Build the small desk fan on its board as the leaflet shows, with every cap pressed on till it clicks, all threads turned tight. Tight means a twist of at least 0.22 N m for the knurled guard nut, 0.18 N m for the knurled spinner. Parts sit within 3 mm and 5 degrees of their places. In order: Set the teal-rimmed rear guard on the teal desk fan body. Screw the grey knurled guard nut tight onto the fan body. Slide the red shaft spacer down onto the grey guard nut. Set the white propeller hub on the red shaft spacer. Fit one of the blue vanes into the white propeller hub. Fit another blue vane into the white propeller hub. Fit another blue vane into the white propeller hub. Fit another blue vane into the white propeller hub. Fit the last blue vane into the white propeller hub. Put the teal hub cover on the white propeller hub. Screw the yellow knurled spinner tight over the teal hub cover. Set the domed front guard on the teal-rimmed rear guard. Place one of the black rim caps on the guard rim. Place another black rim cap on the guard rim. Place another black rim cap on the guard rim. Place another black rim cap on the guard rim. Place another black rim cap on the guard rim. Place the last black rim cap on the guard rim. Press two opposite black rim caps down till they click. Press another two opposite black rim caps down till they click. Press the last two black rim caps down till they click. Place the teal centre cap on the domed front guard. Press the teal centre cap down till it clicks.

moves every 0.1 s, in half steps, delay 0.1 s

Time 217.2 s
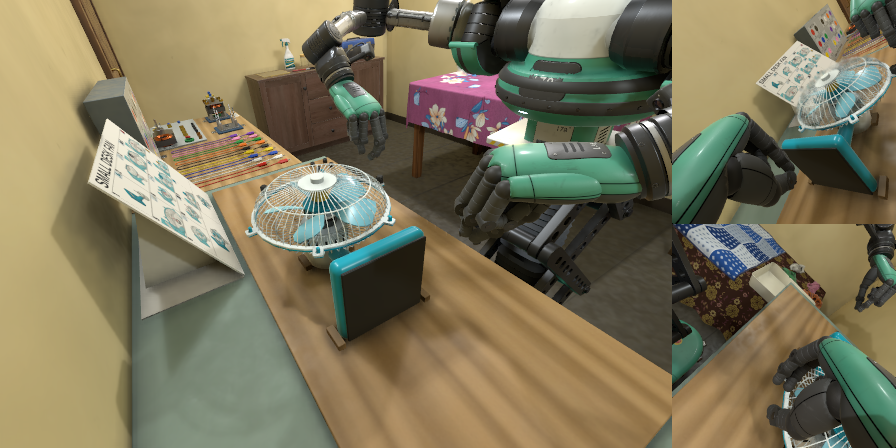C535 R509559405501600497557497418022t515528625i524565626m506566626r490541563l478539557e522503501 L531550317461591516584542465000t515460624i517448625m506456568r490459560l479460555e652520298

R463538622501534498500r500500502l500500502
R466538621502534501500
R467538622502534501500l501500501
R467538622502534501500
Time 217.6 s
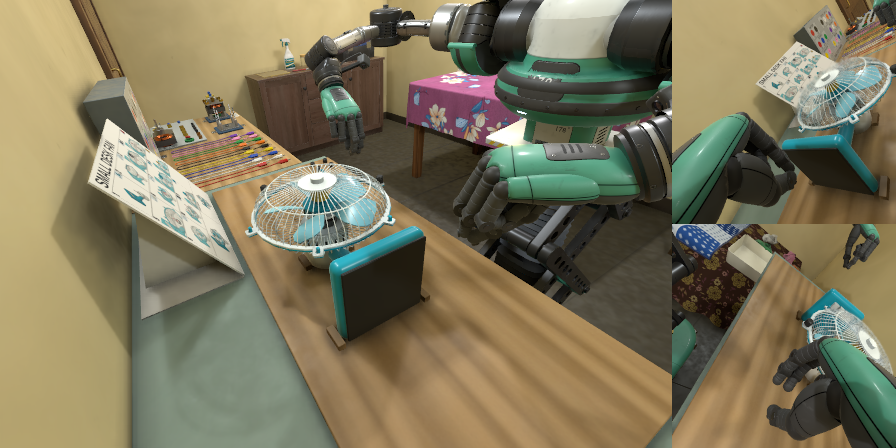C535 R502566428501600496537496407022t515528625i524565626m506566626r490541565l478539559e537512522 L530550317461591516584542465000t515460624i517448625m506456568r490459560l479460555e652520298

R465540623503534499500
R465540623503534499500e573534538
R464540620500534500500e569534532
R465542616500536500500e560530524
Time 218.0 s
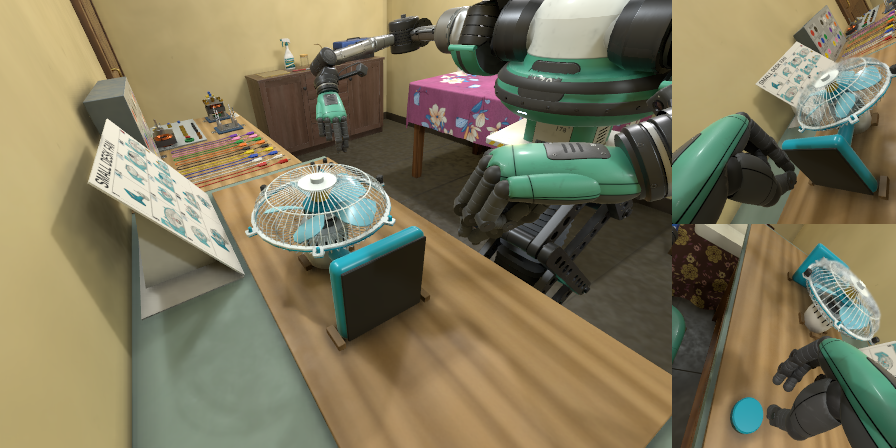C535 R494575456500600497510497401022t515528625i524565626m506566626r490541566l479539560e553520532 L531550317461591516584542465000t515460624i517448625m506456568r490459560l479460555e652520298

R470544607502534501500e550522517
R476542584502528501500
R485534555502520501500 Li501502499
R493520525
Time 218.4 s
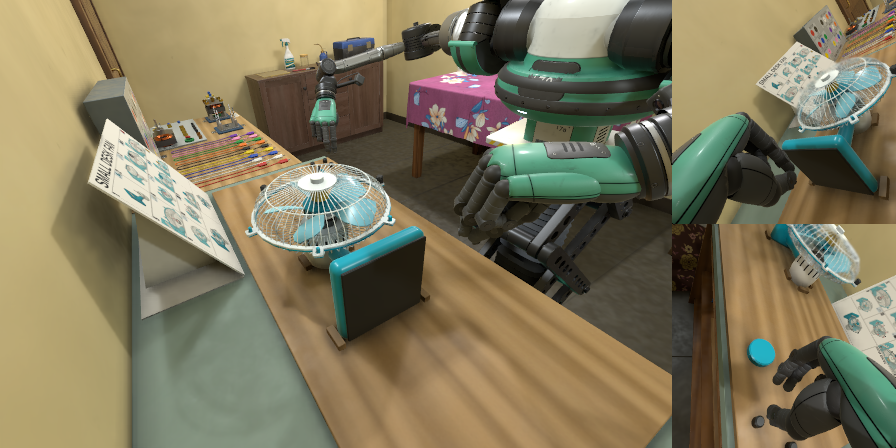C535 R488584477499600496486496401022t515528625i524565626m506566626r490541566l479539560e563525536 L531550318461591516584542465000t515460624i517448625m506456568r490459560l479460555e652519298

hold
Lt500498499i500503499
hold
hold
